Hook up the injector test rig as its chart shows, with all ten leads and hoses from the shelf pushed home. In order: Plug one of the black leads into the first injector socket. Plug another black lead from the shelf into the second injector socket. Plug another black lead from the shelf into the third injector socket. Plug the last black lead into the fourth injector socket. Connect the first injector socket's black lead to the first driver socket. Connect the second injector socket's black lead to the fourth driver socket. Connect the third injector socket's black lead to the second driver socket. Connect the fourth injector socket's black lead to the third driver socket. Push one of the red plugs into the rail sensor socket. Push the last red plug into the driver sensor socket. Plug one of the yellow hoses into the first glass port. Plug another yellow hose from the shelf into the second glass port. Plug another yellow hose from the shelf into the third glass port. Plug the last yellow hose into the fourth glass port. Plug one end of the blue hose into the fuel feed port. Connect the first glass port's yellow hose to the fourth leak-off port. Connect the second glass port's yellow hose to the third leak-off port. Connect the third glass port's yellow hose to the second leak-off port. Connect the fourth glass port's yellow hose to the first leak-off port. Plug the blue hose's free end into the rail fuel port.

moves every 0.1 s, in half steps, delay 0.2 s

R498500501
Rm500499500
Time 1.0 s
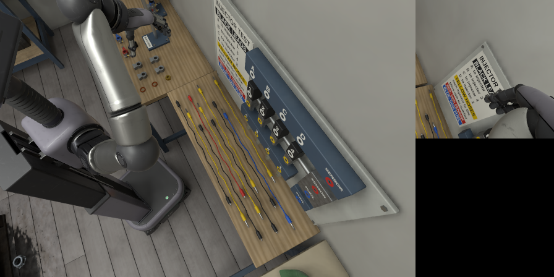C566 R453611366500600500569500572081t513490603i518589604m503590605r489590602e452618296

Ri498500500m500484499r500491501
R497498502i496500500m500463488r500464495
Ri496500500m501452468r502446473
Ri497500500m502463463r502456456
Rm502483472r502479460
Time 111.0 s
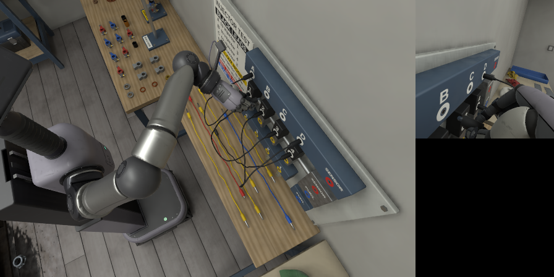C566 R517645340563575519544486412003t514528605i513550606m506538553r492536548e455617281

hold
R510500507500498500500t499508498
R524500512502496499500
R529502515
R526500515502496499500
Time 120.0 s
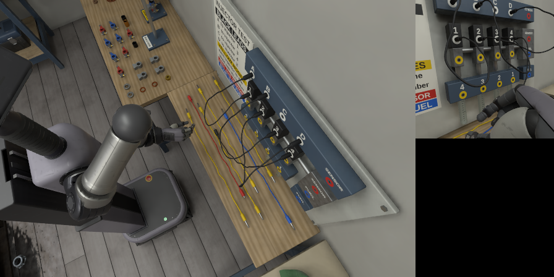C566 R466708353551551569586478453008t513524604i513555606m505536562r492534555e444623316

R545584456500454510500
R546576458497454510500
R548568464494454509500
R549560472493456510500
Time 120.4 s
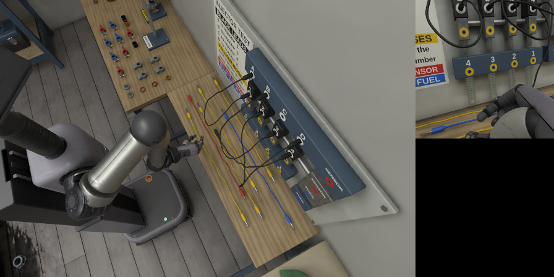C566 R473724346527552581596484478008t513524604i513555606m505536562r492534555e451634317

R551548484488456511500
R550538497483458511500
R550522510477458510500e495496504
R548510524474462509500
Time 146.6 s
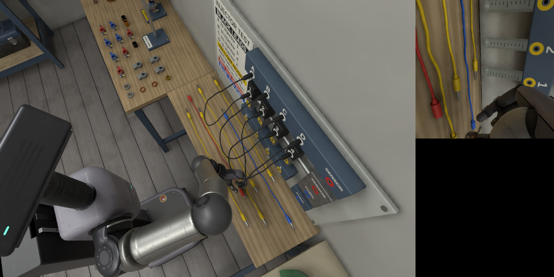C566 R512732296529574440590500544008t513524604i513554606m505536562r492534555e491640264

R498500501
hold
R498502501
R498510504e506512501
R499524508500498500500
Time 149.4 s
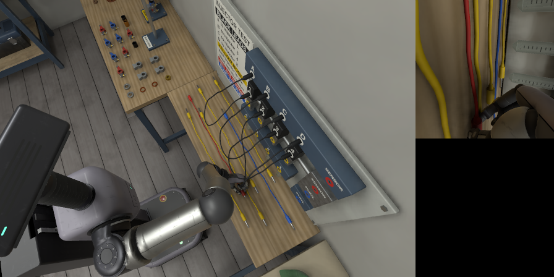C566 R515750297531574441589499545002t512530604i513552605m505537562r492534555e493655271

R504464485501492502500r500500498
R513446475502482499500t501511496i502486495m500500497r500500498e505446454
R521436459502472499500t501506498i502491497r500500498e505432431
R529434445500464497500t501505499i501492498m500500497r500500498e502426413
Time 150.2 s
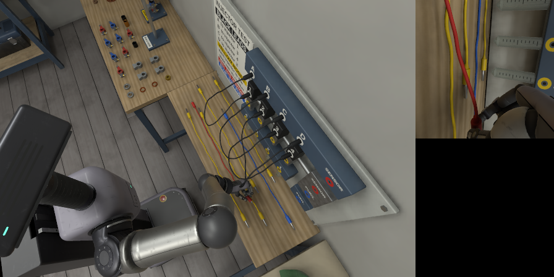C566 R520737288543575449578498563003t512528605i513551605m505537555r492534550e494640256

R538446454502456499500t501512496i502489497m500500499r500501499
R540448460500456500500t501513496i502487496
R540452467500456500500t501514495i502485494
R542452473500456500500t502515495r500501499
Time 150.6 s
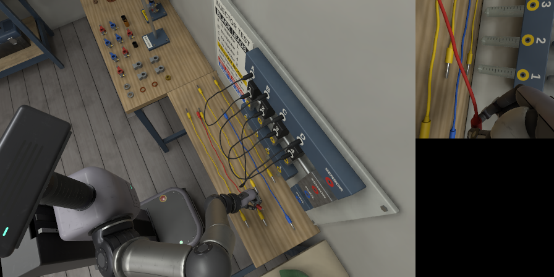C566 R527727279555575464558496581002t512529604i513551605m505538554r492535548e489629236

R543450477500456500500
R545446481500456503500
R546440488500456503500
R548432494500454503500
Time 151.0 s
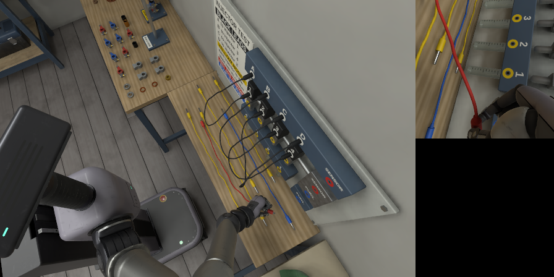C566 R535719274563575480534496594002t512529604i513550605m505538553r492536547e482625220

R547422499500454503500
R544414502498456504500
R534406505498456504500
R522400506497456502500e491514474
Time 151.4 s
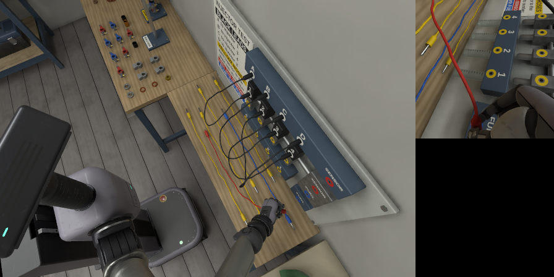C566 R544708273565576498508496600002t512529604i513550605m505538553r492536547e476627208

R506394505497454502500e489506483
R494392505497456502500
R488392507497458502500t501513496i502488496
R492400509497460502500t501508498i501492498m500500499
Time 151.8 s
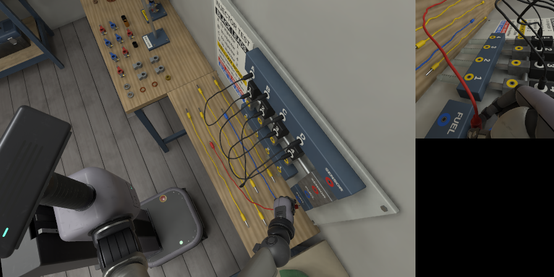C566 R549691274562578514481498598002t512529604i513550605m505538553r492536547e474630202

R502424513497470502500t501507498i501494498
R513452518498480501500m500500501r500499501
R514478515
hold
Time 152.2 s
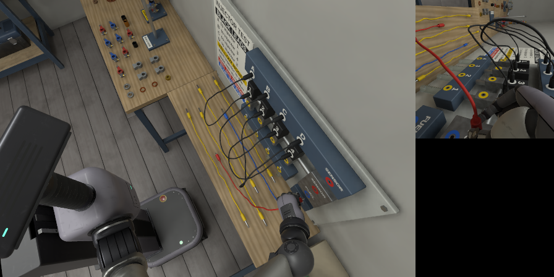C566 R548674275556579526458499591002t512529604i513551606m505538552r492536547e474629204

hold
hold
hold
hold
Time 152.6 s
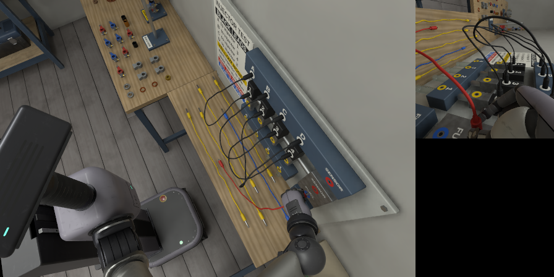C566 R550671277555579528455499589002t512529604i513551605m505538554r492536548e476628206

R512498509498500501500
R522498516497500502500
R529498521
R526500518
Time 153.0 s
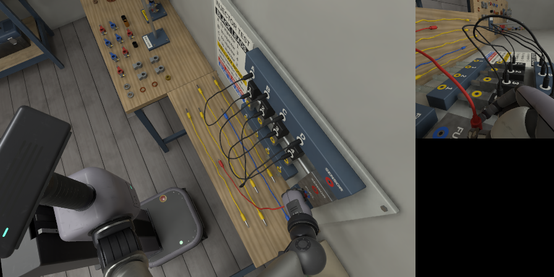C566 R550671277554579528455499589002t512529604i513551605m505538554r492535548e476628207

R518500511
R510500507503500500500
R505498504515500506500
R504500502528500514500i501492498
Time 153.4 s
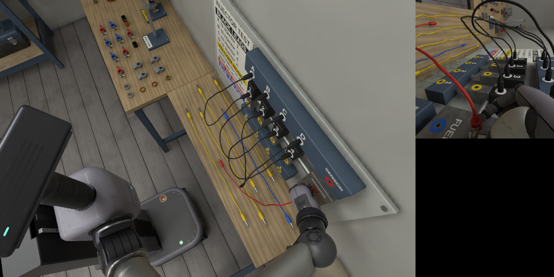C566 R555671280554580527455500589002t512529604i513551605m505538554r492535548e480628212

R506500498537500519500t500509497i502490497
R506502498541500521500t500510496i502489496m500500499
R506502498543500520500t500512496i502487496r500501499
R504502499540502520500t500513495i502486495
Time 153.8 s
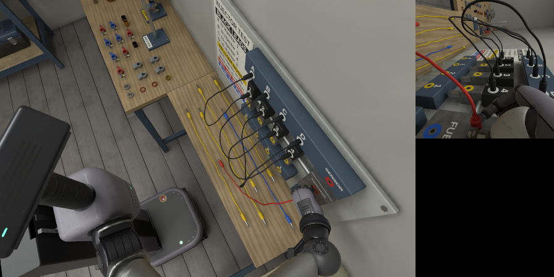C566 R555671280547579540455482588002t513530604i514551605m505538554r492535548e482633210

R504500499528502514500t500515495i502485495
Ri502485494
hold
hold
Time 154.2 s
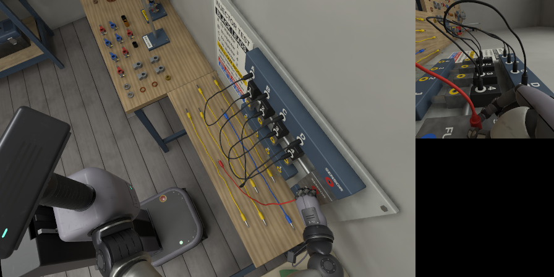C566 R556671280539573555459460582002t513530604i514551605m506538553r492536547e484641207

hold
R502500506487500492500t500518493i502483493
R503500508474500485500t501526487i504475487
R504498509461500479500t502527487i505474487
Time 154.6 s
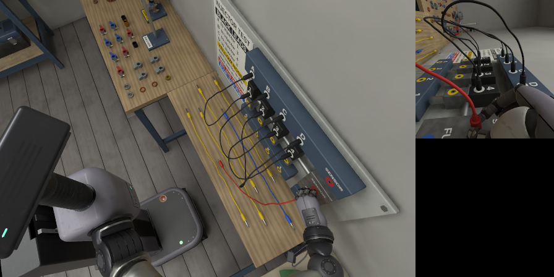C566 R556671280539573556459459582002t513529604i514550605m506537553r492536547e484641207

R504498509459500479500t502528486i505473486
R506500511457500480500t502527487i505473486
R507500510457500480500
R507500510456500478500
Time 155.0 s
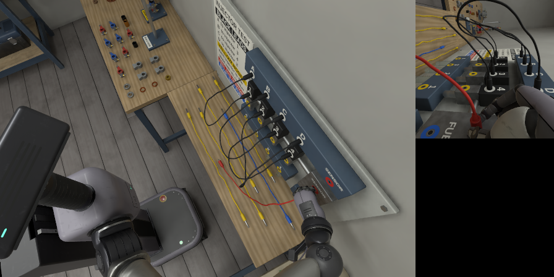C566 R556671280547578540455482588001t513530604i514550605m506537553r492536547e483636209

R507500510459500479500
R507500510472502483500
R508500507486502491500
hold
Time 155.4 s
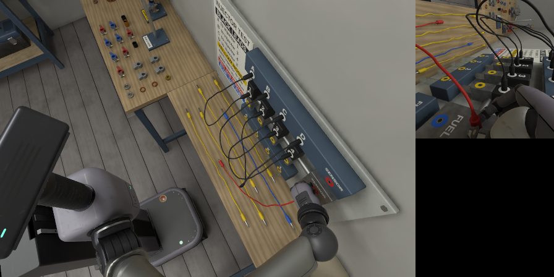C566 R556671281557580521454509589001t514530604i514550605m506537553r492536547e481627215

hold
hold
R510500503515500506500
R511500502528500514500
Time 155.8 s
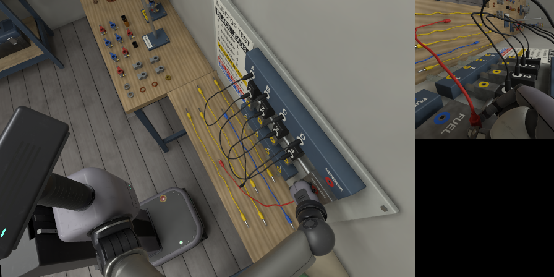C566 R556671281559579518455513588001t514530604i514550605m506537553r492536547e480625217

R513500500539500518500
R513502500540500520500
R511502502543502520500
R511502502543502520500
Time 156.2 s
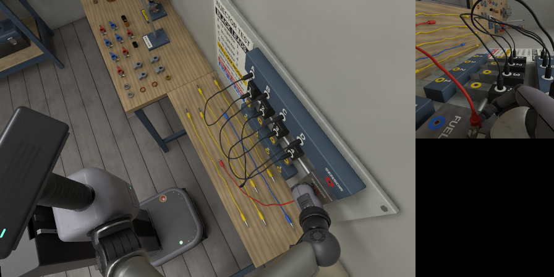C566 R556671281552580530454496589001t514530604i514550605m506537553r492536547e482629214

R512504503543502520500
R512504503537500519500t500527487
R511502504515500506500
R510500507488500494500
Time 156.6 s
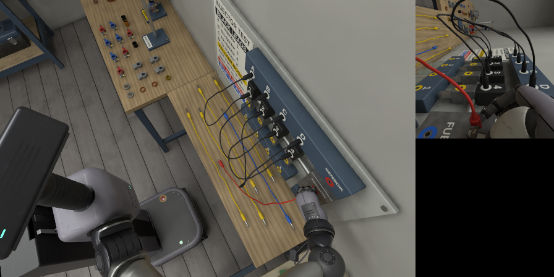C566 R557671280543576549457469585001t514530604i514550605m506537553r492536547e484638209

R508498511467502483500
R510498513459502479500
R508500511459502479500
R507502510459500479500
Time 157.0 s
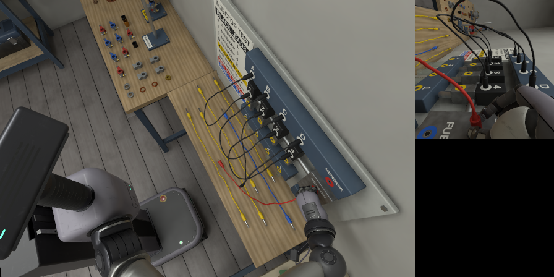C566 R557671281545577545456475586001t514530604i514550605m506537553r492536547e485638210

R507500510459500479500
R507500510461500479500
R508502507484502492500
R511502504512502506500
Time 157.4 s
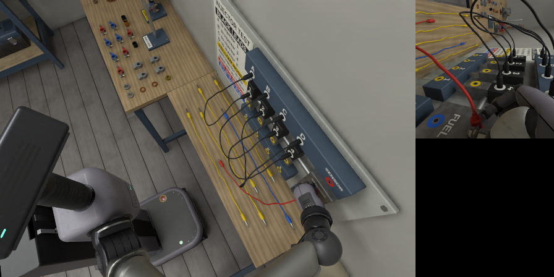C566 R557671281554580526454502589001t514530604i514550605m506537553r492536547e483630215

R511504502532502516500
R513504500540500520500
R512504503540500520500
R512504503541500521500
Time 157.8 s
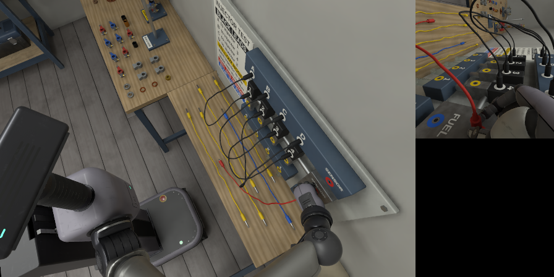C566 R557671281552580530455496589001t513530604i514550605m506537553r492536547e483630215

R512504503543500520500
R514504505540502520500
R512504506530502513500
hold
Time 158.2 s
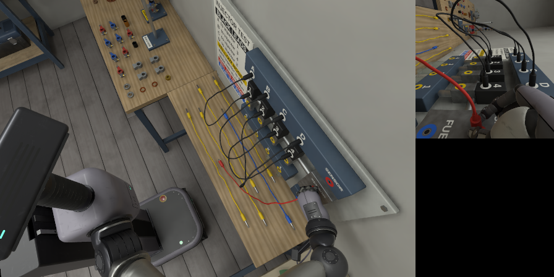C566 R558671281542576550457469585001t513530604i514550605m506537553r492536547e485638211

hold
hold
R509502508t500526488i504474487
R505502506t500513495i502487495
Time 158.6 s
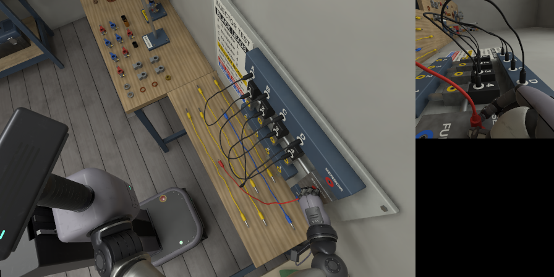C566 R558671281539573556459459581001t513530604i514550605m506537553r492536547e486642209

R501500504t500499500i500501500
R500500503t500498500i500502500
R498498501t500497500i499503500
R490486490t500498500
R476472475500500503500i500502500
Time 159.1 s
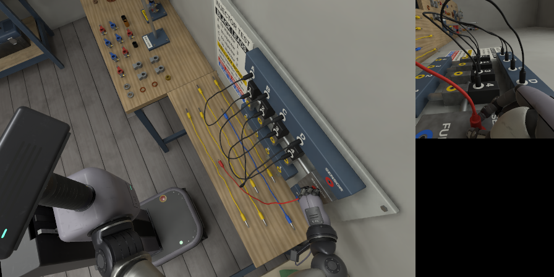C566 R558671281540572556459459581004t513528604i514552605m506537553r492536547e485642208

R450474450502502513500t500498500i499500500m500500502r500499502
R426492433506506528500i499500500m500500505r500498505
R414522433506508538500t499498500i499500500m500498506r500498505
R411548449507510542500m500499505r500498505
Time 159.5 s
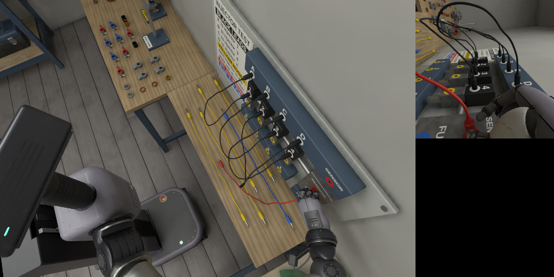C566 R555668277538573556460458582007t513526604i514554605m505537553r492536547e482642204

R417574477504512545500m500501503r500499504e451584432
R423592501502514546500m500501503e462602446
R431606518500514543500r500500502
R437610526499516541500
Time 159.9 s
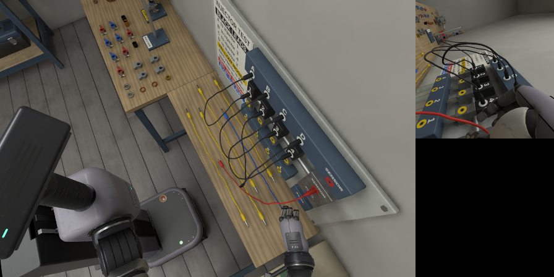C566 R539675267524578558477447581008t513525604i513554605m506536559r492534553e472651189

R438610534499518541500m500500501
R437610540499520541500
R439608546499520541500
R442602549500522540500
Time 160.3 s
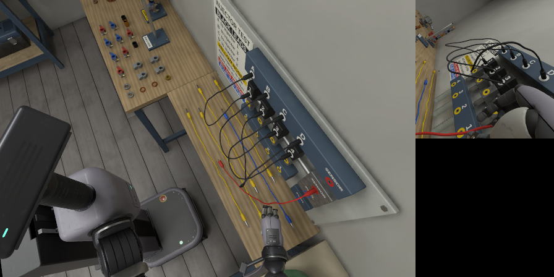C566 R528694271508582556499444583008t512525604i513554605m506537561r492534555e467665184

R444596552500524540500
R448592554500526540500
R451584555499526538500
R455576557499528538500
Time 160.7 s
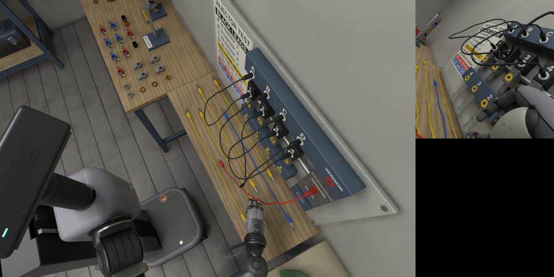C566 R517712279495583556523446581008t512524604i513554605m506537562r492534555e468666184

R460566556498528537500
R463556553496528538500
R471544547495524534500
R474532542496522531500
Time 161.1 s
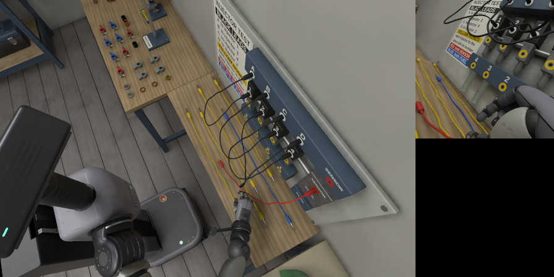C566 R509726288485581557548455575008t512524604i513554605m506537562r492534555e475664190

R479526539495522529500
R482520539494524532500
R484516542494526535500
R487512545492528536500e514542525
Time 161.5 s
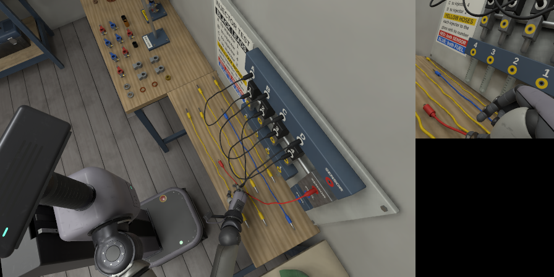C566 R504733296478579557565468569008t512524604i513554605m506537562r492534555e478672193

R486512548492528536500
R486514548494526535500
R485516546494524532500
R484520542495518524500
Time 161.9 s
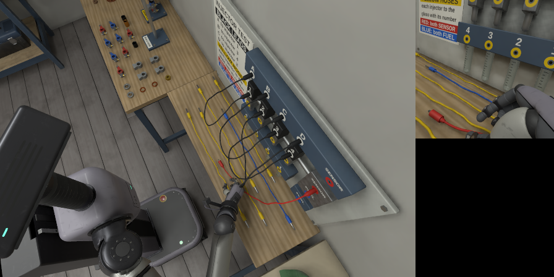C566 R501735303470576558580487558008t512524604i513554605m506537562r492534555e480680196

R487518532496512515500
R490512520
hold
hold
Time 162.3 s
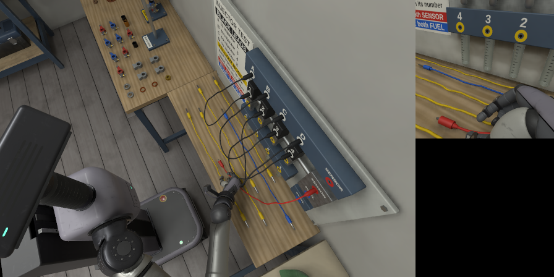C566 R499739311465572559587502549008t512524604i513554605m506537562r492534555e483686202

R498500501500500500500
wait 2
R497504512
R495512526500498500500
R492524549500496500500
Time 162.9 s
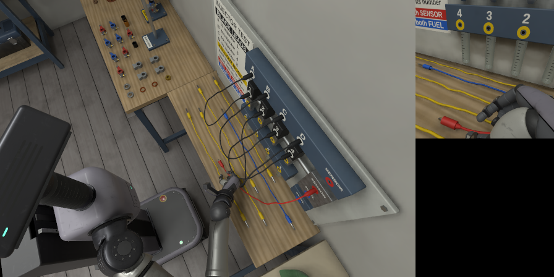C566 R498739312465572560588504548008t512524604i513554605m506537562r492534555e483687203

R490536566e515546556
R487548562500496500500e508554557
R485552549
R487546530
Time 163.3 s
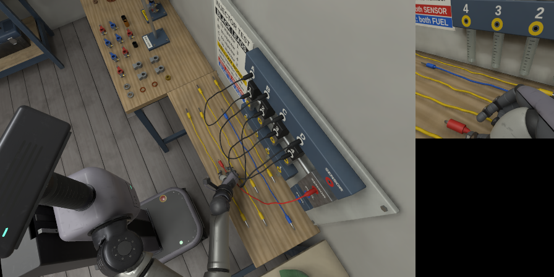C566 R497743318464572559587504549008t512524604i513554605m506537562r492534555e485691209

R491532517
hold
R495512504i499502500
hold
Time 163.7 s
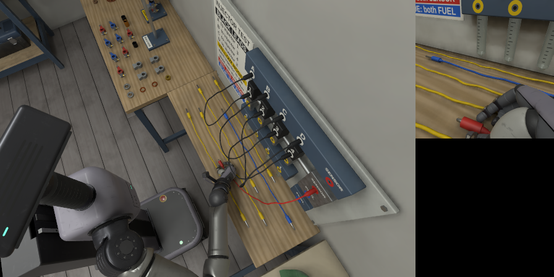C566 R495750325463572559586503550008t513524604i513553605m506537562r492534555e485698216

hold
Rt499499501i499503501
Rt500504499i500498500
Rt500511497i501491498m500500498r500500498
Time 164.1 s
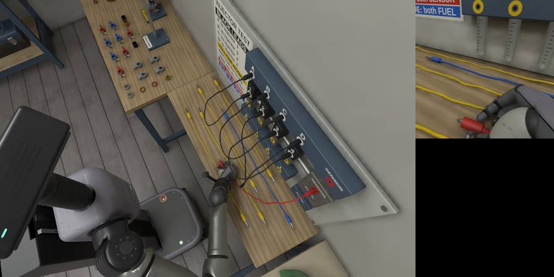C566 R495750325464572559587503550008t513524604i513553604m506537562r492534555e485699216

Rt501517494i502485495m500500497
R496506501t501513496i502487496r500500497
R494496499m500500497
R495482494r500500498
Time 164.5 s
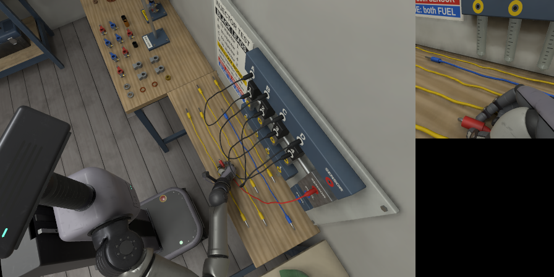C566 R496751325464572560587503550002t514529603i514551604m506537560r492534554e485699216

R503462478502502503500t500512496m500500497r500500498
R513444455505506504500t500509497i500491497r500500498
R522436426509508506500t500505499i500495499m500500497r500500498
R527432407512510506500t500504499i500496499r500500498
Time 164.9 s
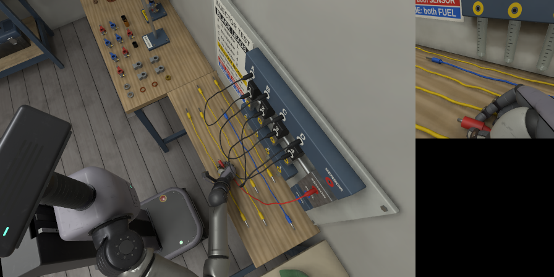C566 R495748324463572559587504550002t513529603i514550605m506537557r492534551e485697214

R530432397515510506500r500501498
R530432394514512505500t501507498i501493498m500501499
R532434393514514505500t501508498i501492497m500501499
R536438392514518505500t501510497i501490496r500501499
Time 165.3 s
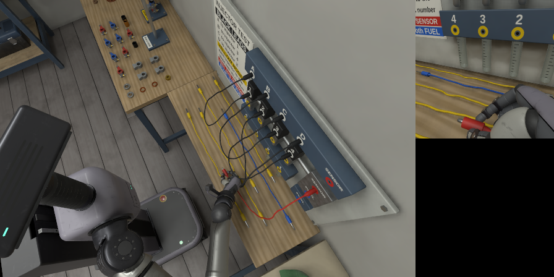C566 R500737310464566566589503545003t513528604i513551605m506537554r492534549e481685200

R541440391515522504500t501511496i502489496m500500499
R545444393516526501500t501512496
R549448395514532499500t501507498i501494498r500501499
R551454401513534498500t500504499i500496499
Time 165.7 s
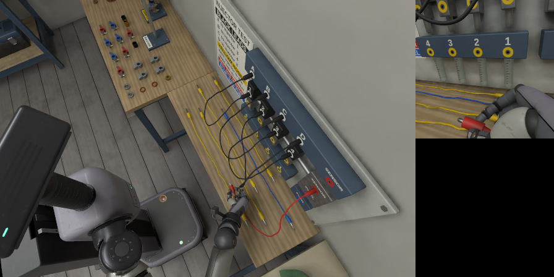C566 R507726291470559575593502536003t513529604i513550604m506538553r492535548e470672187

R547462417510532497500
R539470435508528497500m500500501r500500501
R534474446506526498500t501505499
R537464447503532498500
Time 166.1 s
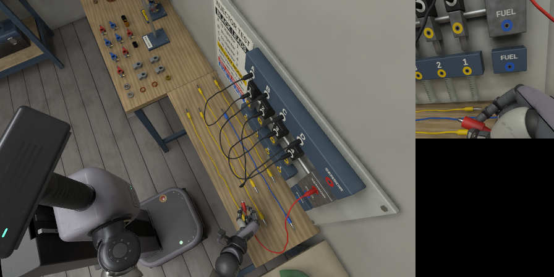C566 R516717273486553584599499517003t513528604i513551605m506538553r492536547e458665179

R542450443502538499500e437544483
R543432447499542498500
R539418455496544498500
R536408468490544500500
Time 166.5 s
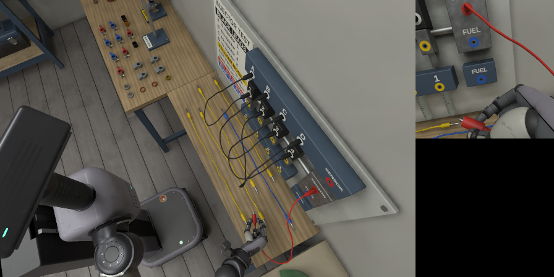C566 R523711263503551586600497499003t513529604i513551605m506538554r492536548e448669175

R534400479487544502500
R531396491485542504500
R528396501485542504500
R526400511484542505500
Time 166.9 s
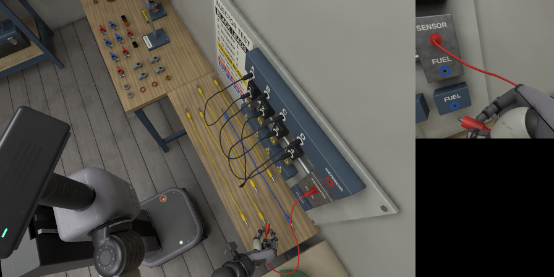C566 R530696256524555580596497473003t513529604i513551605m506538554r492536548e444675175

R525402519484542505500
R523406530484542505500t500507498i501492498
R522408536484544505500t500509497i501491497
R521412544484544505500t500506498i501494498m500500499r500500499
